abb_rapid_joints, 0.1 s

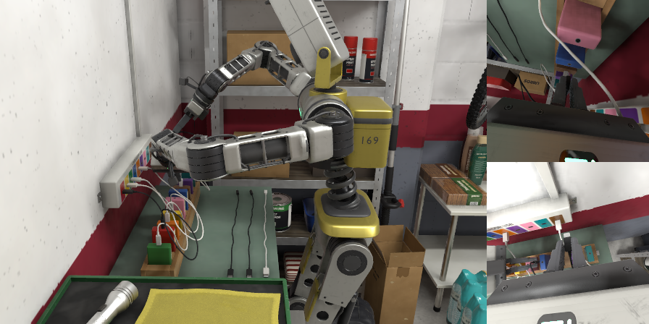R joints 123 51 -120 120 67 -61 -106, 506 -196 286, 65 3 -76, 4 -100 0, 15. L joints 84 23 -96 84 108 -47 -37, 490 -56 165, 3 -64 -77, 100 4 0, 9. Torso joints 465. Base. Camera 197 1208 703, 6 -93 -35, -100 -6 0
T_ROB_R: MoveAbsJ [123.4,51.0,-119.8,120.5,66.9,-61.4,-105.7], vmax, fine, tool0;
T_ROB_R: g_MoveTo 14.7;
T_ROB_L: MoveAbsJ [84.3,22.7,-95.6,83.6,108.2,-47.0,-36.5], vmax, fine, tool0;
T_ROB_L: g_MoveTo 9.1;
Set_torso [465.3];
Set_base [0.0,0.0,0.0];

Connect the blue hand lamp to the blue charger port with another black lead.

T_ROB_R: MoveAbsJ [123.4,51.0,-119.8,120.5,66.8,-61.4,-105.7], vmax, fine, tool0;
T_ROB_R: g_MoveTo 0.3;
T_ROB_L: MoveAbsJ [84.3,22.8,-95.6,83.7,108.2,-47.1,-36.5], vmax, fine, tool0;
T_ROB_L: g_MoveTo 0.0;
Set_base [0.2,0.0,0.0];
